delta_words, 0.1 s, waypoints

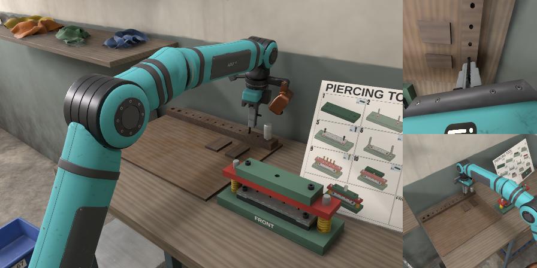R 129 500 1053, -9 100 4, 44 0 90, 5. Base. Camera 572, -3 45 89, 100 6 0

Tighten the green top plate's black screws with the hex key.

R right 1 up 40 near 1 tipaway 0 close 5 B501500500
